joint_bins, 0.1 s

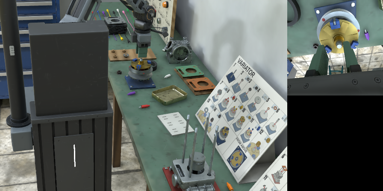R joints 54 28 103 0 50 -143, 328 -367 148, 0 1 -100, -100 2 0, 33. Torso joints 483. Base. Camera -1361 121 946, 83 -25 -50, -26 -96 6

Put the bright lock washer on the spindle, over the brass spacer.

124 129 124 128 129 128 124 128 128 128 128
